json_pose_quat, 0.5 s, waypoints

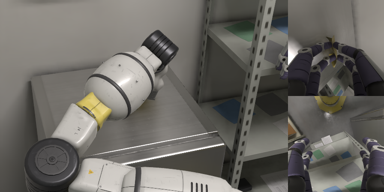R 571 0 1031, 0 0 -100, 17 99 0, 202, tips 29 -117 235, 29 116 235, -29 116 235, -29 -116 235. L 723 563 917, 67 4 -74, 74 -15 65, 0, tips 29 0 232, 29 -26 233, -29 -10 235, -29 14 234. Camera -634 766 1768, 82 -13 -55, -14 -99 3
{"right": {"position": [0.571, 0.000, 1.031], "rotation": [0.000, -0.084, -0.996, 0.000], "gripper": 0.202, "thumb": [0.029, -0.117, 0.235], "index": [0.029, 0.116, 0.235], "middle": [-0.029, 0.116, 0.235], "ring": [-0.029, -0.116, 0.235]}, "left": {"position": [0.723, 0.563, 0.917], "rotation": [0.216, 0.704, 0.614, 0.285], "gripper": 0.000, "thumb": [0.029, 0.000, 0.232], "index": [0.029, -0.026, 0.233], "middle": [-0.029, -0.010, 0.235], "ring": [-0.029, 0.014, 0.234]}}

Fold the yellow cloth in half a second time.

{"left": {"position": [0.719, 0.563, 0.942], "thumb": [0.029, -0.008, 0.228], "index": [0.029, -0.014, 0.229], "middle": [-0.029, 0.010, 0.226], "ring": [-0.029, -0.004, 0.226]}}
